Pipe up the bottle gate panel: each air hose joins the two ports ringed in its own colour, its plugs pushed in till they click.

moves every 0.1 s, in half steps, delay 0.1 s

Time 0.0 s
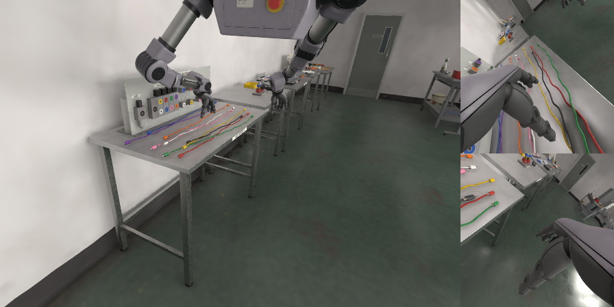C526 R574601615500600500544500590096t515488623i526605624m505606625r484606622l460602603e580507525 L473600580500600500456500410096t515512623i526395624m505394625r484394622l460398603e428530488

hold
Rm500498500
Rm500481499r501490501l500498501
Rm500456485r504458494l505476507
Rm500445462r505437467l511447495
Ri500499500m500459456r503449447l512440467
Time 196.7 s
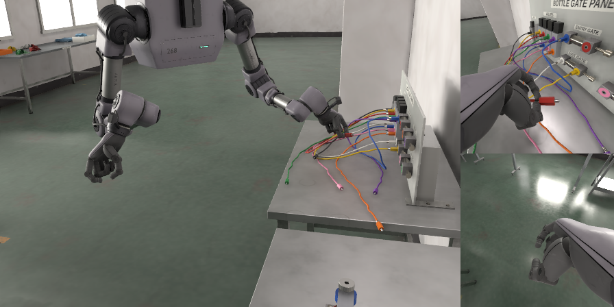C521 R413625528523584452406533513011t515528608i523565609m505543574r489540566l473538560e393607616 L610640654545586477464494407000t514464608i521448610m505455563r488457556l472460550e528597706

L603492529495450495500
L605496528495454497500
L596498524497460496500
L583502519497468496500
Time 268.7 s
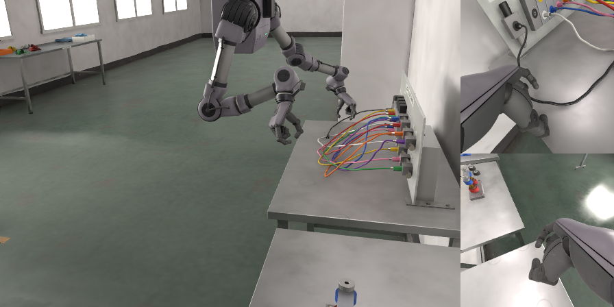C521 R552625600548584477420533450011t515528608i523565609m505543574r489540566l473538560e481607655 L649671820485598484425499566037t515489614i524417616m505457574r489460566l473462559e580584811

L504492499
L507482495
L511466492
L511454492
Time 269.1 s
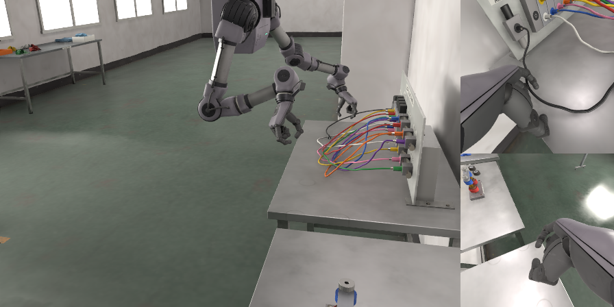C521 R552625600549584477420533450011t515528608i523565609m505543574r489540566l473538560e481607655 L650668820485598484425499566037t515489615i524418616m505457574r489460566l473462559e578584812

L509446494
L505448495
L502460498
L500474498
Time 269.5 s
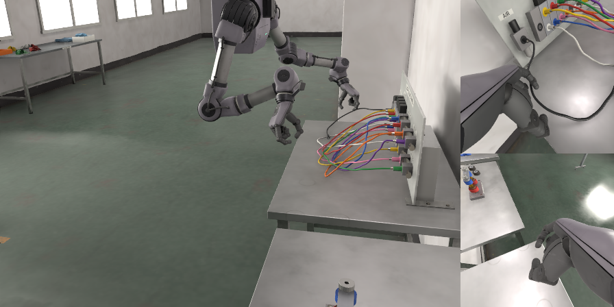C521 R552625600548585477420533450011t515528608i523565609m505543574r489540566l473538560e481607655 L652657818485598485425499566037t515489615i524418616m505457574r489460566l473462559e571582819

L500488498
hold
L500500500
hold
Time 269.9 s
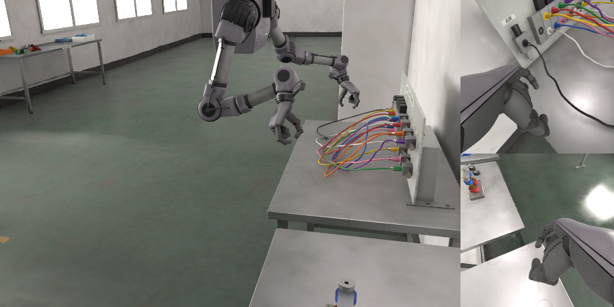C521 R552625600548584477420533450011t515528608i523565609m505543574r489540566l473538560e481607655 L652655818485598485425499566037t515489615i524418616m505457574r489460566l473462559e570581821

hold
hold
hold
hold
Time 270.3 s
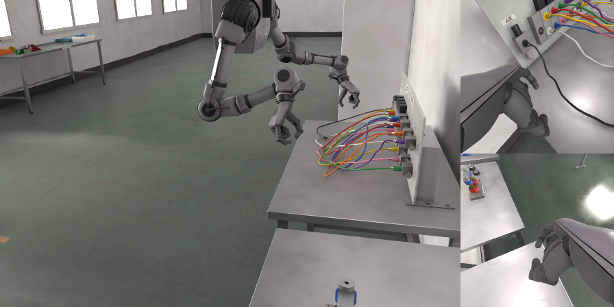C521 R552625600548584477420533450011t515528608i523565609m505543574r489540566l473538560e481607655 L652655818485598484425499566037t515489615i524418616m505457574r489460566l473462559e570581821

hold
L492494489500496500500t500497496i500503496
L479486476498488500500t500494494i499506494
L457478455496474503500t500491495i499509495
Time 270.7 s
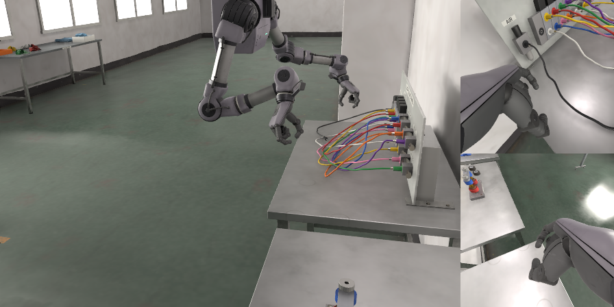C521 R552625600549584477420533450011t515528608i523565609m505543574r489540566l473538560e481607655 L651654817486598484423499564034t515487612i524420614m505457574r489460566l473462559e568581822

L440474434496462503500t500490497i499510497
L431480420494456501500i499510499
L432486413492452502500i499505500
L430492412490450502500i499505500
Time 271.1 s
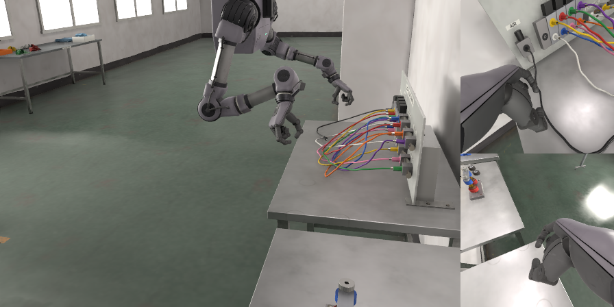C521 R552625600548585478420533450011t515528608i523565609m505543574r489540566l473538560e481607655 L638649802490597478408499540017t515477608i523432609m505457574r489460566l473462559e549573834

L432500411488448502500
L433510415490446502500t500499500
L435520419493446503500t500497500
L435534419493446503500t500496500
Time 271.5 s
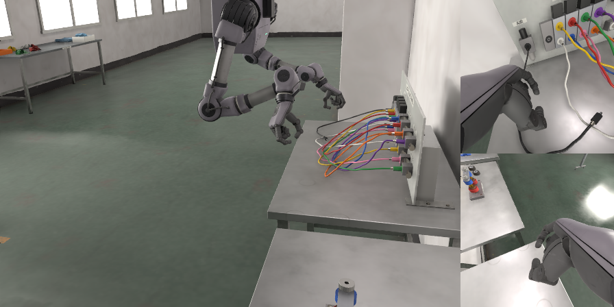C521 R552625600548585477420533450011t515528608i523565609m505543574r489540566l473538560e481607655 L624650783498595470400499503014t516475608i522436609m505457574r489460566l473462559e528581828

L438546420492448502500t500499499i500502499
L446556431494456501500t501496499i500505498m500500498r500500498l500500498
L457562445496464503500t500499500i500499500m500499500r500499500l500501500
L473552465498476502500m500500501r500500501
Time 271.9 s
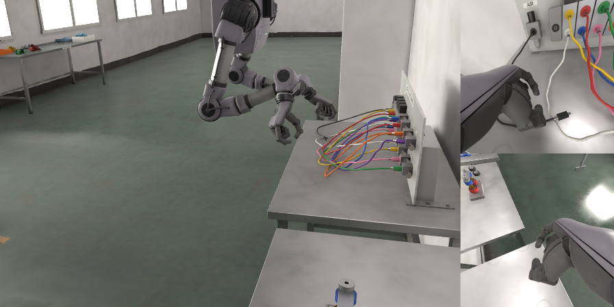C521 R551625600548584477420533450011t515528608i523565609m505543574r489540566l473538560e481607655 L612660768509594466405497468009t516471607i522439608m505457573r489460565l473462558e506600794

L484536481498488502500m500500501r500500501l500500501
L495516495500496500500
L500504500500498500500
L500500500
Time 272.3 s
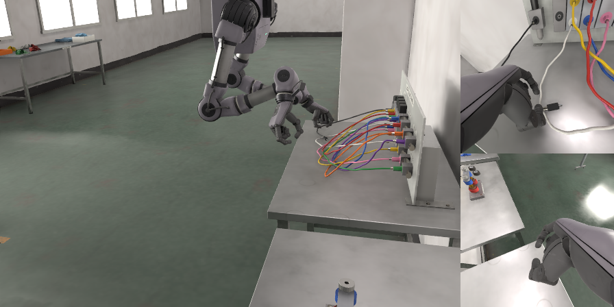C521 R552625600548584477420533450011t515528608i523565609m505543574r489540566l473538560e481607655 L609666764511593466409496459010t516471608i523435609m505456574r489460566l473462559e502602780

hold
L500502500
L502510500
L504522499500498500500
L507540497500496500500
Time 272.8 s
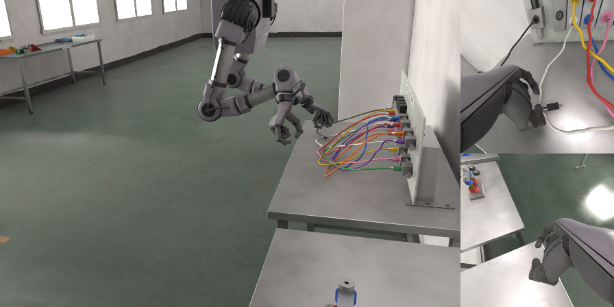C521 R552625600548585477420533450011t515528608i523565609m505543574r489540566l473538560e481607655 L609667764511593466409496459010t516471608i523435609m505456574r489460566l473462559e503603779

L509554492500496500500
L506552491
L503538495
L500520500
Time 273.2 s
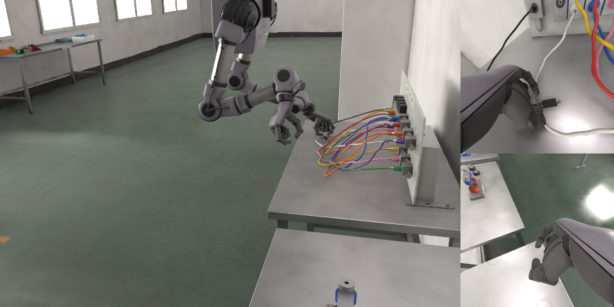C521 R552625600548584477420533450011t515528608i523565609m505543574r489540566l473538560e481607655 L611677762511593466410496457010t516472608i523435609m505456574r489460566l473462559e506605776

L498508500
hold
Lt498500502
Li500501500
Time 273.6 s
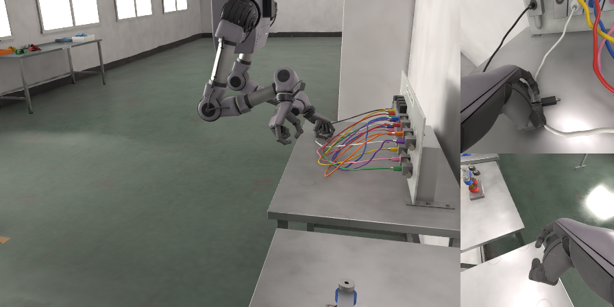C521 R552625600549584477420533450011t515528608i523565609m505543574r489540566l473538560e481607655 L611679762511593466410495457010t517471607i523435609m505456574r489460566l473462559e507605775

L500510500i500504500
L498514500t499500501
Lt499500501i499505500
Li500505500
